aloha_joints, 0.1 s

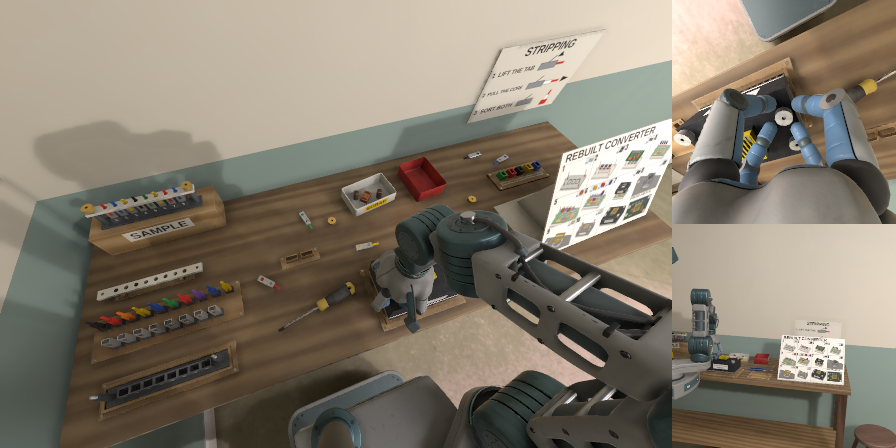R joints -35 -65 -3 131 0 52 -11, 152 361 105, 0 0 -100, -35 94 0, 36, tips 0 -27 157, 27 0 157, 0 28 157, -28 0 157. Torso joints 579. Base. Head 70 58. Camera -36 228 697, 18 50 -85, 94 -34 0
[-0.607, -1.129, -0.052, 2.288, -0.001, 0.905, -0.196, 0.22, 0.000, -0.027, 0.157, 0.027, 0.000, 0.157, 0.000, 0.028, 0.157, -0.028, 0.000, 0.157, 0.579, 0.000, 0.000, 0.000, 1.220, 1.012]

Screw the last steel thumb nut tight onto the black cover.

[-0.563, -1.182, -0.027, 2.261, -0.003, 0.907, -0.727, 0.23, 0.000, -0.027, 0.158, 0.027, 0.000, 0.157, 0.000, 0.028, 0.157, -0.028, 0.000, 0.157, 0.579, 0.000, 0.000, 0.000, 1.219, 1.012]
